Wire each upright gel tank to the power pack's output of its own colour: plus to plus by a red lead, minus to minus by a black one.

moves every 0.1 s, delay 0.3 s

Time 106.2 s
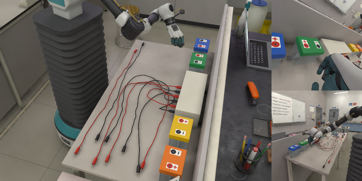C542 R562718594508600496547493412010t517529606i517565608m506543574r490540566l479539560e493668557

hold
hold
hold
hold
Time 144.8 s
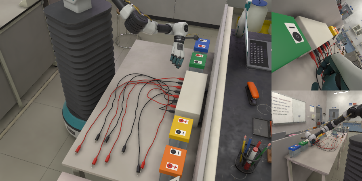C542 R557734563474596486508488401011t518529607i518565608m506544574r490540566l478539560e498661562

R498495523506483510500
R498495522506483510500
R498495521505483510500
R497494520505482510500
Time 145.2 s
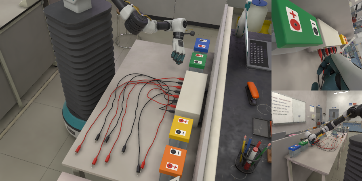C542 R557733572464592487532499405011t518529607i518565608m506544574r490540566l478539560e498662563

R497494520505482510500
R497493518505482509500
R497493518505483509500
R497492517504482510500
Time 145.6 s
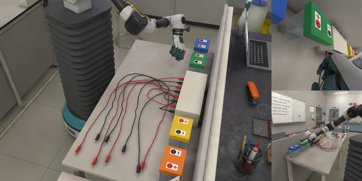C542 R556731580455588484553512416011t518529607i518565608m506544574r490540566l478539560e498664565

R497493517504482510500
R496493515504482510500
R496493515504482509500
R496492514504482509500
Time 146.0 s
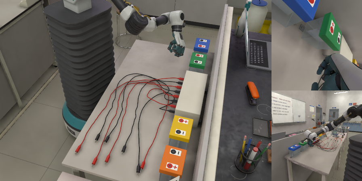C542 R555729587448583477569525432011t518529607i518565608m506544574r490540566l478539560e499665566

R496493514504482509500
R497492512504482510500
R497493512504482510500
R497492511503482509500
